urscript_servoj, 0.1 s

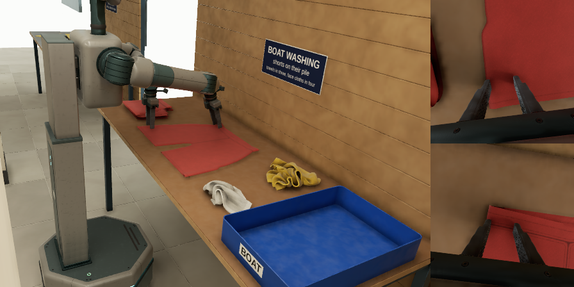R joints 78 -4 -101 59 -113 68 -110, 741 103 826, 31 0 -95, 1 -100 0, 49. L joints 74 49 -107 138 60 -79 94, 371 215 824, 0 0 -100, 0 -100 0, 50. Torso joints 740. Base. Camera -343 -1696 1611, 47 79 -40, 87 -48 8
servoj([1.3615, -0.0683, -1.7557, 1.0227, -1.9774, 1.1881, -1.9284]) # right
rq_move(157) # right
servoj([1.2880, 0.8572, -1.8665, 2.4167, 1.0536, -1.3863, 1.6388]) # left
rq_move(156) # left
set_torso([0.740])
set_base([0.000, 0.000, 0.0000])

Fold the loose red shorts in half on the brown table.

servoj([1.3552, -0.0715, -1.7576, 1.0094, -1.9784, 1.1807, -1.9354]) # right
servoj([1.2824, 0.8564, -1.8685, 2.4113, 1.0473, -1.3831, 1.6364]) # left
set_base([0.000, 0.000, -0.0001])
